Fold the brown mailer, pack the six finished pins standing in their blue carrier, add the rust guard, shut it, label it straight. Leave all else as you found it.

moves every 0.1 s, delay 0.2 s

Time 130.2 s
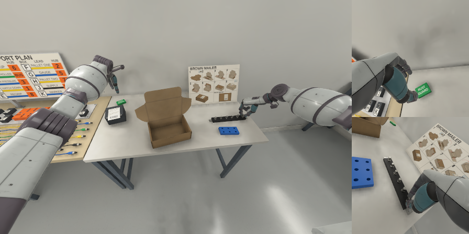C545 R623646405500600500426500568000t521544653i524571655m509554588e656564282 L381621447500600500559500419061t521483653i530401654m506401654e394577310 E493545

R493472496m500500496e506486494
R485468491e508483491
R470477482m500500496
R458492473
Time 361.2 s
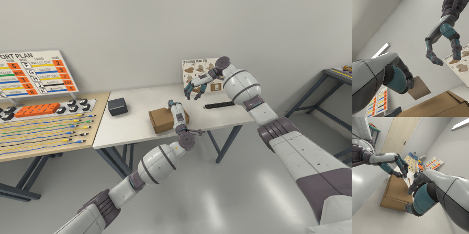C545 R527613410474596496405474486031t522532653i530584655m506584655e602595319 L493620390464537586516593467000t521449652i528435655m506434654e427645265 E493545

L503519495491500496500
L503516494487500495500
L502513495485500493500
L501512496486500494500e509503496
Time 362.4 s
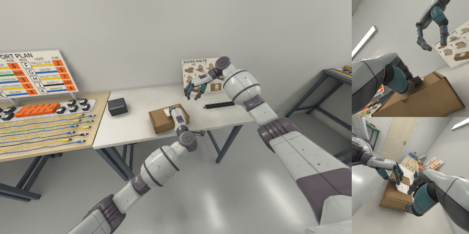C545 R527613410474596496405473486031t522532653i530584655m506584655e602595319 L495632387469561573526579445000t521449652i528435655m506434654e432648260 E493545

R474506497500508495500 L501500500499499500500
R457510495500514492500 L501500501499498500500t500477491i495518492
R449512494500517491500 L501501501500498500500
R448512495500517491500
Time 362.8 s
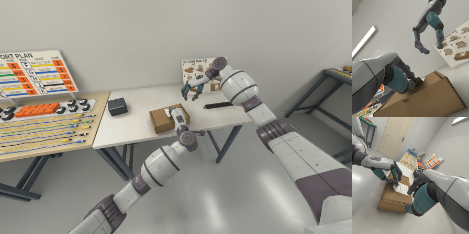C545 R518615409480598498402480496031t522532653i530584655m506584655e600597319 L495632387468561572527579445000t524449652i533436655m506434654e433648261 E493545

R448513495499517491500 L500501500i498520490
R449513495500517491500 L500500500
R452515495500516492500e480502506
R461519496500513493500 Lt499478490i493517492
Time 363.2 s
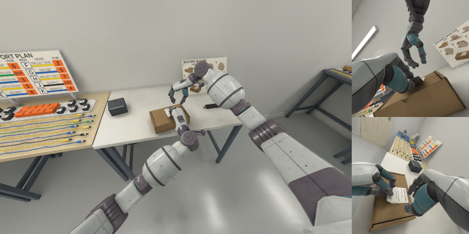C545 R498620407493600500402494520031t522532653i530584655m506584655e593599320 L495632387467561572527579446000t524449652i536436655m506434654e434648261 E493545

R479525498
R493529499501503499500
R500527500 Lt501478491i497520491
R500519500
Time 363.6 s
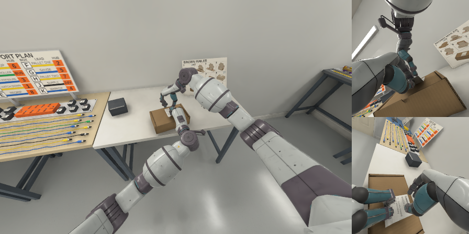C545 R488630406500600500405500532031t522532653i530584655m506584655e588602321 L495633387467561572527579445000t522449652i530435655m505434654e435648261 E493545

R500510500
R500510500
hold
hold
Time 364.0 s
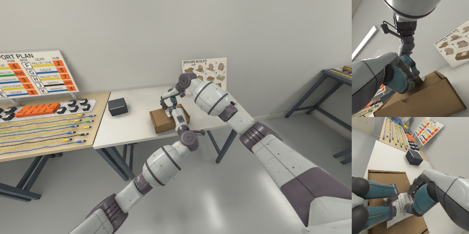C545 R487633406500600501405500532032t522532653i530583654m506584655e587604321 L495633388467561572527579446000t523449652i534436655m505434654e434648261 E493545

L498497503498502499500t500486495i496512495m501505498
L498494504496504498500t500498499i499502499m500501499
Rt499501500 L501493497496503498500t500501500i501500500m500499500
L505495487i501499500
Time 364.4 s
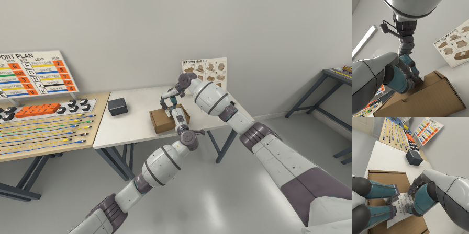C545 R487633406500600501405499532032t522532653i530584654m506584655e587603321 L495632388470563571527578443000t523450652i532435655m506434654e433648262 E493545

L509496480498501499500i501499500m500499500
R501508500 L509495478498501499500i500501500e502505492
R501499500i500503501 L501492479498500499500t500501499i500498500m500498500e497504493
R502490499i500503501 L491491482498499499500t499505499i501490501m500494500
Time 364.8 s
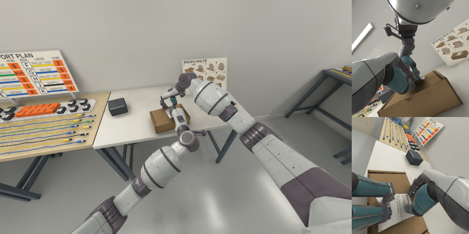C545 R487633406500600500405500532031t521532653i530582654m506584654e587603320 L497631382472566570527575440000t523453653i534434655m505431654e434649258 E493545

R505488490 L484490484497500499500t499512500i499484501m500490500
R509492480i499500500 L483491484497500499500t498516500i498487499m500490500
R510504477t501500500i500499500 L483492483497500500500t499514500i497494499
R508508483 L484492484498499500500t499510500i497499499
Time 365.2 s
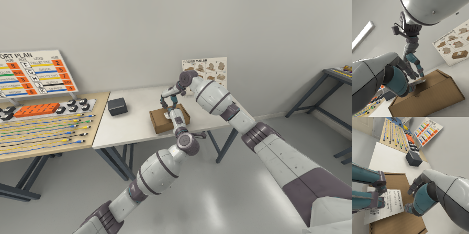C545 R489629401500600501405500532032t521533653i530585655m506584655e592603318 L492627374473569567528572437021t522463653i533420656m506422654e430650253 E493545

R504514492 L484492485498499500500e487499492
R500514498 L484493485497500500500e487499493
R499501500 L483492485497500499500t500499500e487499493
R501489498i500501500 L483493484497499499500t500498501
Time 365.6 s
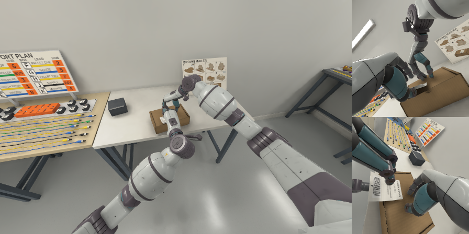C545 R491633397500600501405499532031t522533653i530584655m506584655e595606315 L486624368473571565529571435033t521473653i530419655m505420654e426651251 E493545

R505487489 L483491485t500496501
R509494480 L484491485498500500500t500496501
R509505478 L485492484497500500500t500496500
R507508485 L484491484497499499500t500497500
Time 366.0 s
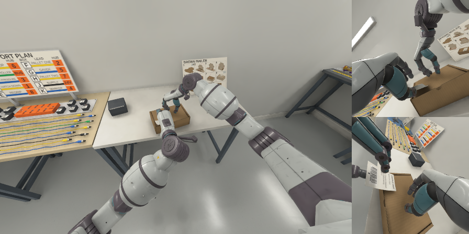C545 R493630393500600501405500532031t522533653i530584655m506584655e598606314 L479620361474573563529568433029t521469654i530419655m505419654e420651246 E493545

R503513492 L483491485497499499500t500497500e488498494
R501516498 L484493486e487498494
R499510500 L490495491
R500507500 L496500496499500500500
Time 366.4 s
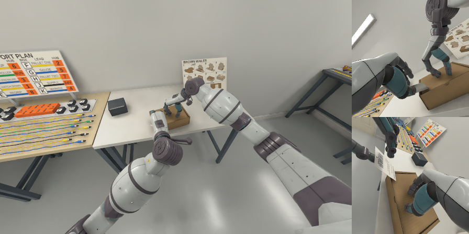C545 R494634389499600501405499532031t522533653i530583655m506584655e601608311 L472616354474576560530565431026t521466654i530419655m505419654e415650243 E493545

hold
Lt500500499
Rt500499500
Ri500502500
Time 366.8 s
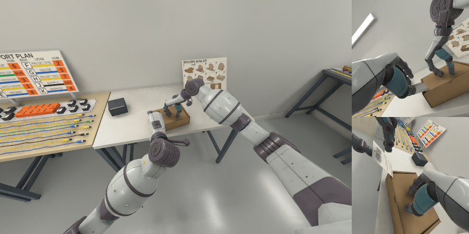C545 R494634389499600501405499532030t521533653i530583654m506584654e601608311 L471616353475576560530565430025t521465653i530419655m505419654e414651243 E493545

L500500502t500501500
hold
Ri500502501 L500500502
hold
